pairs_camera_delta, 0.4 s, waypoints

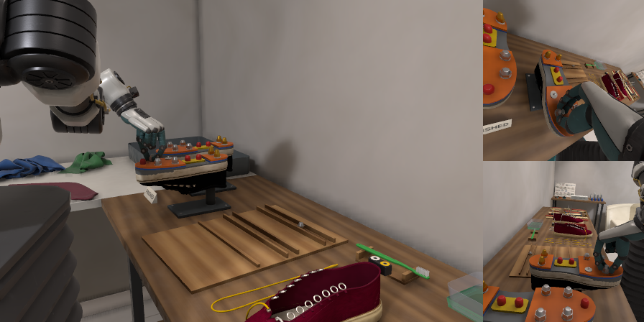R -250 -14 1120, 1 97 24, 97 5 -23, 9, tips 13 35 124, 24 59 125, 6 57 124, -10 43 56, -22 42 51. Base. Camera 418, -1 -97 -24

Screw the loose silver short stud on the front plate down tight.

position x=+2 y=-1 z=+0 rotation rx=-0.3 ry=-0.1 rz=+0.1 grip=-9 thumb thumb_x=+3 thumb_y=+12 thumb_z=-4 index index_x=-1 index_y=-5 index_z=-2 middle middle_x=+0 middle_y=-4 middle_z=-2 ring ring_x=+0 ring_y=+0 ring_z=+0 little little_x=+0 little_y=+0 little_z=+0 | base forward=+0 left=+0 turn_left=+0.0
